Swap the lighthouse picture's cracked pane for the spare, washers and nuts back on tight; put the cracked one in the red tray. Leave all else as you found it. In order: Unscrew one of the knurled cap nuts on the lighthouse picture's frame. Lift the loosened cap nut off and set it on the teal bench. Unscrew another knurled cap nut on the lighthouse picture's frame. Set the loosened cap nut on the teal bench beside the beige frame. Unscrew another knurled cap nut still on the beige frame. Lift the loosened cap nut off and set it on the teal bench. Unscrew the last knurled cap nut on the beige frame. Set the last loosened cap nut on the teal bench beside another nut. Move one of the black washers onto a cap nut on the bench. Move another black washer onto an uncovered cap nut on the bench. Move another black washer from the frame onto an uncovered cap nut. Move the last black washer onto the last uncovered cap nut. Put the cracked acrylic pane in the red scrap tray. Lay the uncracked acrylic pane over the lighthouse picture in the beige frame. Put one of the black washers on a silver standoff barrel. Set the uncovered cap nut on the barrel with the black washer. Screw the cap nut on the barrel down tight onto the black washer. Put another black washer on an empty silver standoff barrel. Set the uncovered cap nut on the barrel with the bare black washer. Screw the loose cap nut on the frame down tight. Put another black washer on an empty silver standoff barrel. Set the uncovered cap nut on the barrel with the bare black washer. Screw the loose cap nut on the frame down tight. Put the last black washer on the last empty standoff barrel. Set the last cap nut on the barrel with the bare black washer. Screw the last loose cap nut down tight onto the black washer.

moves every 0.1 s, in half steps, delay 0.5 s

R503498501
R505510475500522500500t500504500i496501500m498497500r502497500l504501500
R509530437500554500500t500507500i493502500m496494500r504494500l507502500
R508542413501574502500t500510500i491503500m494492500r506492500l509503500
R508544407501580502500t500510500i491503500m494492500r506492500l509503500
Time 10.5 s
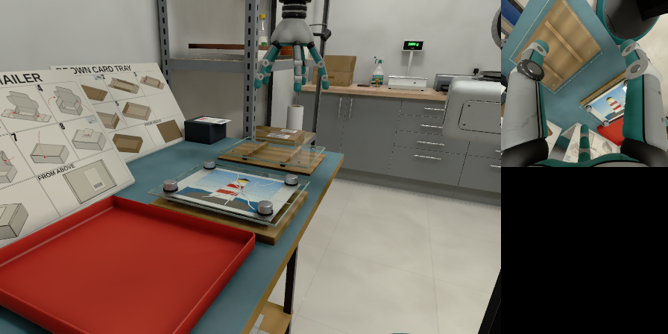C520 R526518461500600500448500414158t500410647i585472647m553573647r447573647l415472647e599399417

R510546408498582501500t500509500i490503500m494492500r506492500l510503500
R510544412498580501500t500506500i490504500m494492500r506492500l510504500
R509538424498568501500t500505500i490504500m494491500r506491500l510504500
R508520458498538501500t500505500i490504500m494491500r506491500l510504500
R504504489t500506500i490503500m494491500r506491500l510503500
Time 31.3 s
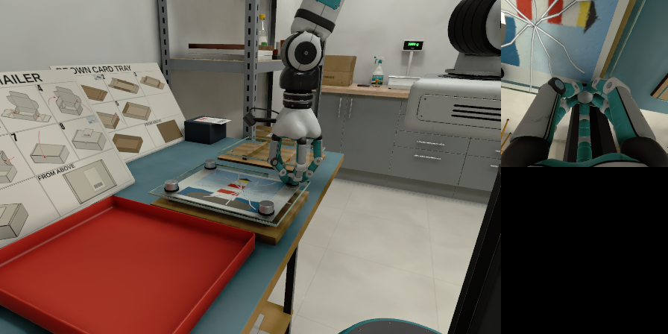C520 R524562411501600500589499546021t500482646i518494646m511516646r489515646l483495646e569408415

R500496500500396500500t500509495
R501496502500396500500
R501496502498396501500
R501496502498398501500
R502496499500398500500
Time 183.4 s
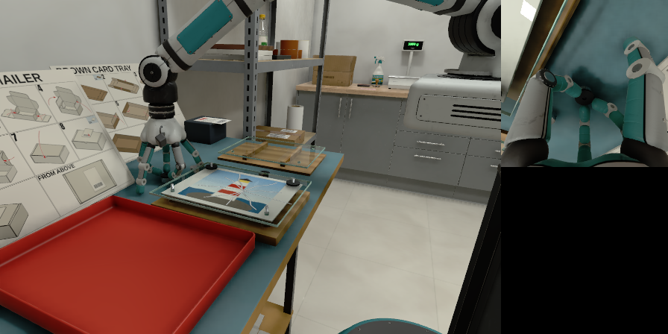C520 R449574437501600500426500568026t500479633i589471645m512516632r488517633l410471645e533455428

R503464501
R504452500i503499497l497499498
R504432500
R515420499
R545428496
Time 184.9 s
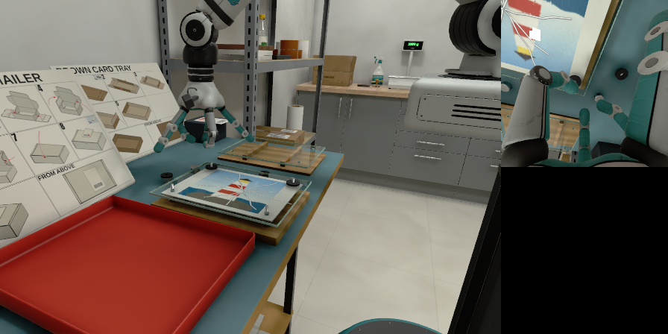C520 R474553434500600500459500591040t500472633i613463629m516523632r484523633l388464630e551424426

R503520501
R501542502t500502500m499499500r501499500
R501548502t500502499i499500501m499499499r501498499l501500501
R501540502t500501500i501500500m500499500r501499500
R504530500m500499500
R504518500t500501500r501499500
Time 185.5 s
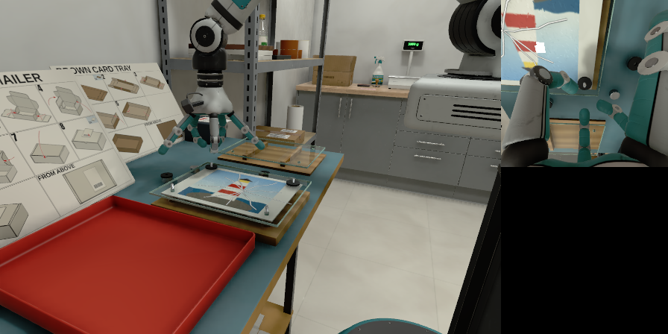C520 R478555434500600500476500597040t500472633i613463629m516523632r484523633l387463629e552423426

R503508501t500505500m497497500r503496500
Rm497497500
Rm497497501r503496501
R504502498500498500500t500503501m498496501r503496501
Rt500499501m498496501
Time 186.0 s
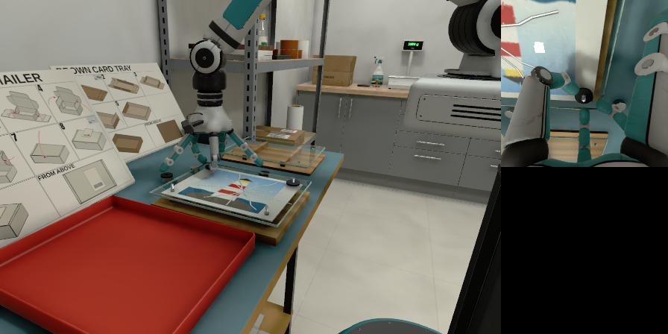C520 R477567434500600500476500597038t500473632i613463629m516522632r484521633l387463629e547429427

Rm498496500r500500501
Rt500498500m497496500r499500500
Rm497496500
Rt500502499i501499499m499500499r501499499
Rt500504498i499500501m500499498r503497498l502501502
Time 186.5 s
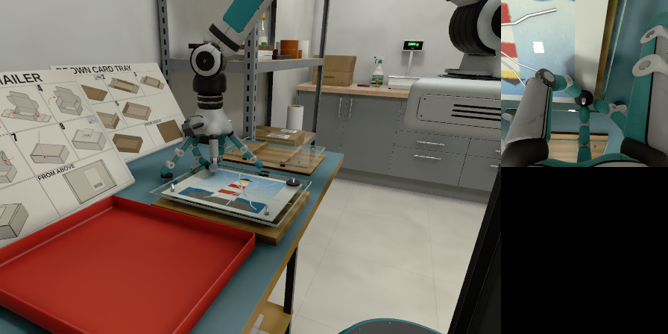C520 R477567434500600500475500597027t500478632i612464630m513518632r488517632l387463629e546430427

Ri497501502l504501503
R504492500i496501503l504502504
R504482500500502500500i497501503l504501503
R503470501500504500500i494502505l505502504
R503458501500506500500t500504498m498498499r501496498
R499442507500506500500l506502504
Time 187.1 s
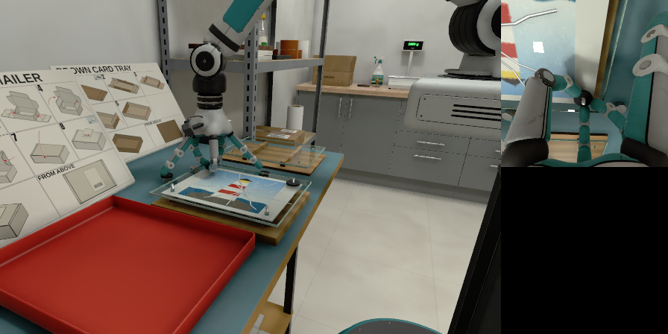C520 R477567434500600500475500597024t500478632i612464630m510515632r489516632l388463630e546430427

R493434517500506500500t500505497i496501503m497497498r502495497l506502504
R473450545500506500500i495501503r503494497l506502504
R453476572500508500500t500506496i495502503m497496497l506502504
R445498583500508500500i496502503r503494496l507502504
R449512577500506500500i495502503l507502504
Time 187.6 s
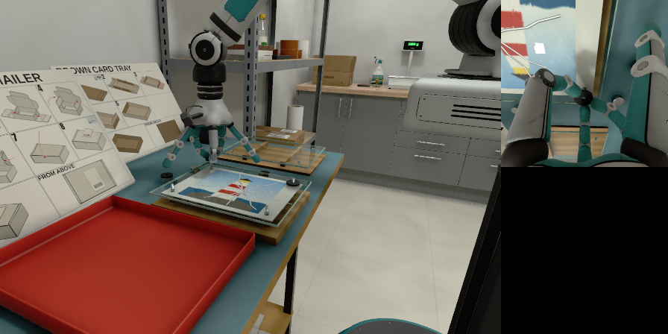C520 R477560434500600500478500598024t500478632i604466637m511514632r489516632l395466636e549426426

R469528549500506500500
R488540521501506502500l505502502
R501530506i497501502
Ri497501502
hold
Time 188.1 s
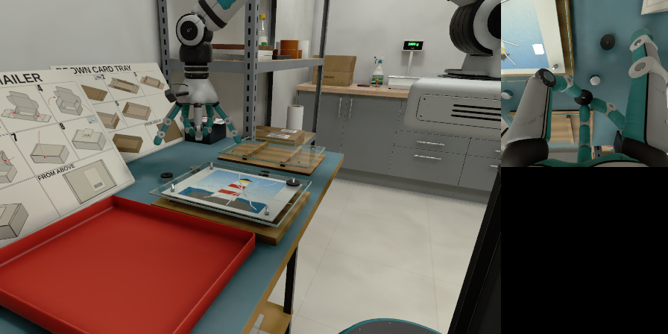C520 R467553450500600500485500599023t500478632i598468641m511514632r489516633l405469642e548428432

hold
R503522501i500500499r503493495
R503546501
R503554501i499500500
R505548502i498501501
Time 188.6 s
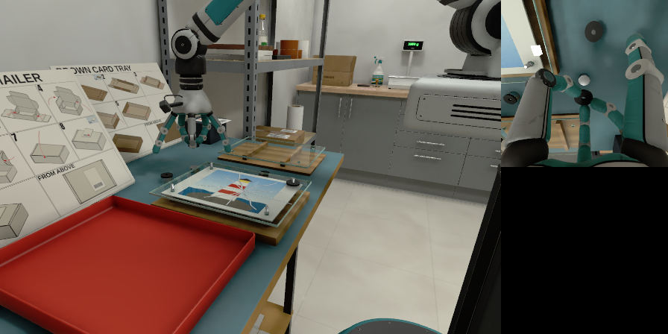C520 R464559455500600500488500599023t500478632i592470644m511514632r489516633l411471645e544436436

R505536502
R503524501t500505497m498497498r502495496
R502512499t500502499i501500500m499499499r501498499
R502502499500498500500t500499500i501499499m500501500r500501500
Rr499501500
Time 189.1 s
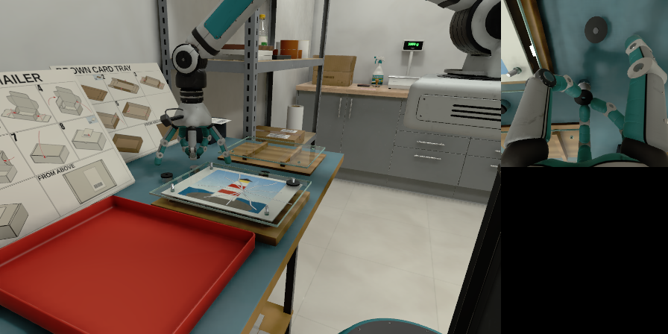C520 R464569455500600500488500599023t500478632i591471644m511514632r489516633l411471645e541441437

Rt500498500m501501500
Rt500496500i509497495m504505500r497504500l491497496
Rt500493500i513496493m506507500r495506500l484495491
Rt500495500i513496492m505507501l487496492
R503494501t500498500i512496491l488496491
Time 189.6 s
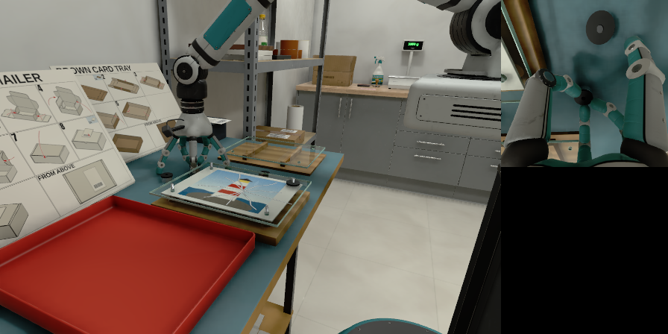C520 R464574455500600500487500599024t500478632i590471645m511514632r489516633l411471645e539444437

R503486501i510497492l490497492
R503478501i508498494
R503468501i505499496l495498496
R503454501i502499498
R503434501
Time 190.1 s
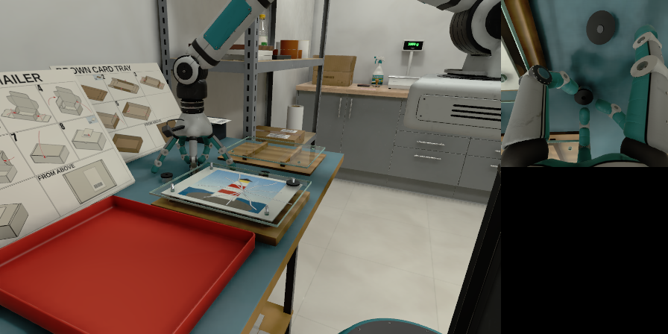C520 R464574455500600500487500599039t500471632i603467637m516521632r484521632l397467637e539445437

R511422495
R532428480
R555446462
R578470446
R591490437500496500500
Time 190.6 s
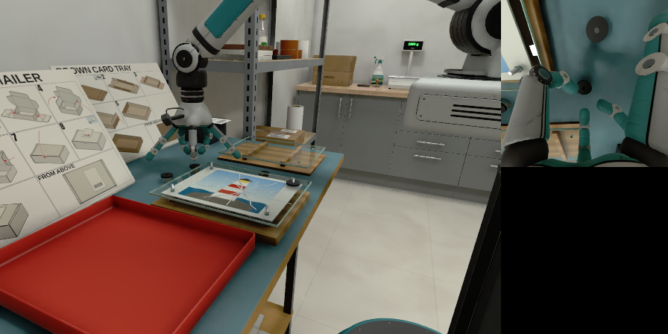C520 R464565455500600500487500599040t500472632i612464630m517523633r484522633l388463629e541440437

R593498436500480500500
R589498440499458498500
R574498450499428498500
R560498459499408498500
R556500464499400498500
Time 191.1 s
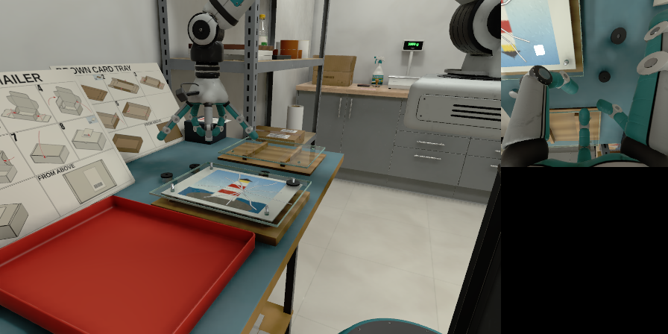C520 R477552445500600500487500599040t500472632i613463629m517523633r484522633l388463629e552424432

R556498464499400498500
R554498464500400500500
R554498464500400500500
R554498464499398498500
R554498464499398498500
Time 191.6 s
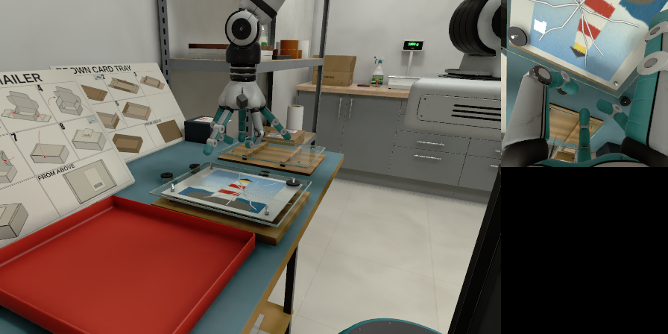C520 R497552431500600501433499574040t500472632i613463629m517523633r484522633l388463629e563412425

R554498464500400500500
R553498463500400500500
R548500467499400498500
R542506472499400498500
R529516481500400500500
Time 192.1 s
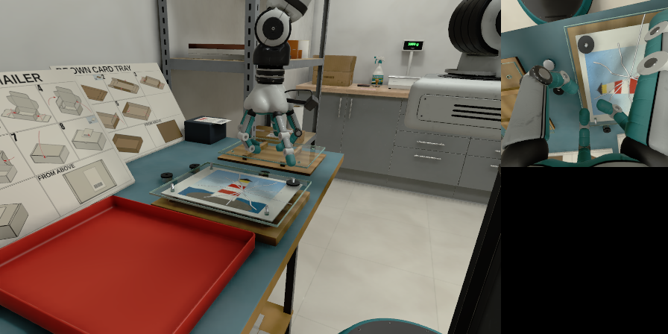C520 R512552421500600500401500487040t500472632i613463629m517523633r484522633l388463629e571407420

R516520492500412500500
R508514498499450498500
hold
hold
hold
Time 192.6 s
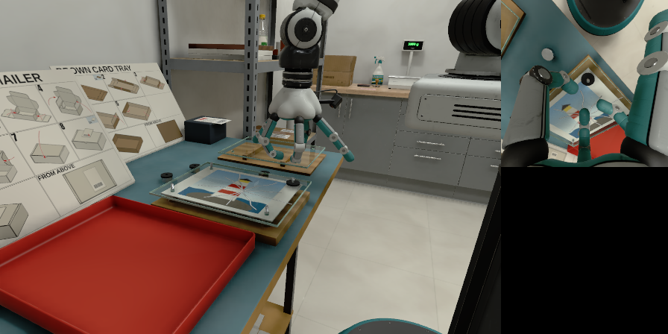C520 R524553412500600500454500411040t500472632i613463629m517523633r484522633l388463629e577403416

R502520499
R501540497499500503500t500502500m499499500r501499500
R499546498i499500501m499499499r501499499
R502540499500500500500i501500500m499499500r501499500
R503532501
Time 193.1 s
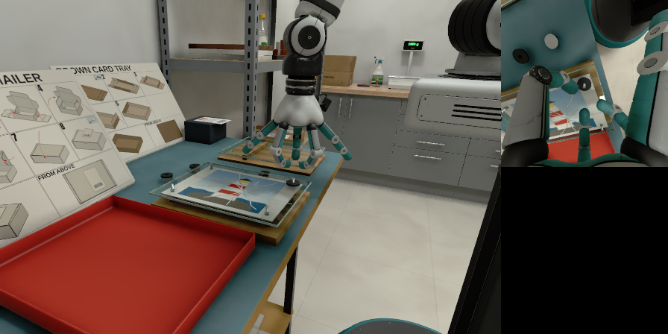C520 R525556411501600500484500401040t500472632i613463629m517523633r484522633l388463629e576404415

R503520501t500501500m499499500
R503508501t500504500m497496500r503497500
R503502501500502500500r503496500
R503502501500502500500t500504501
Rt500503501m497497501r502496501
